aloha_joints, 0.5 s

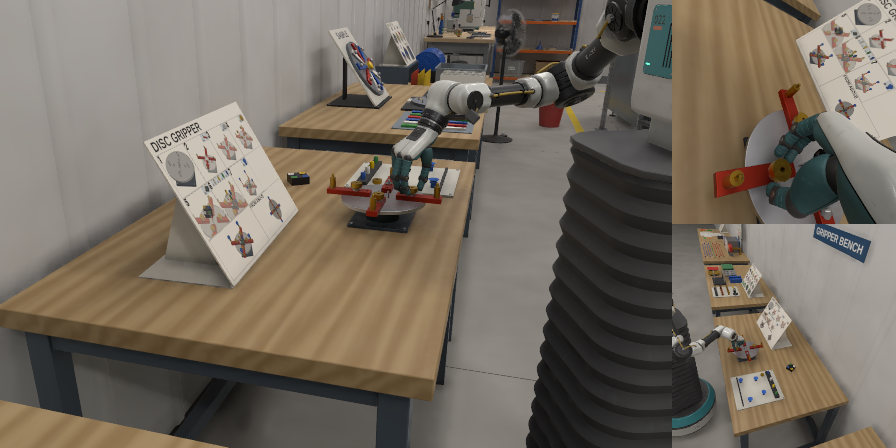R joints -16 59 119 58 -53 -7, 384 -358 909, 0 -1 -100, 87 50 -1, 30, tips 15 24 124, 23 69 125, 7 70 125, -10 40 66, -22 39 59. Torso joints 412. Base. Camera 680 933 1327, -9 -93 -36, -100 9 1
[-0.285, 1.021, 2.078, 1.016, -0.928, -0.122, 0.31, 0.015, 0.024, 0.124, 0.023, 0.069, 0.125, 0.007, 0.070, 0.125, -0.010, 0.040, 0.066, -0.022, 0.039, 0.059, 0.412, 0.000, 0.000, 0.000]

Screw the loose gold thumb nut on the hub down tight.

[0.120, 0.845, 1.756, 1.468, -1.572, -1.171, 0.31, 0.014, 0.025, 0.124, 0.023, 0.069, 0.125, 0.006, 0.069, 0.125, -0.010, 0.040, 0.065, -0.021, 0.039, 0.060, 0.412, 0.000, 0.000, 0.000]
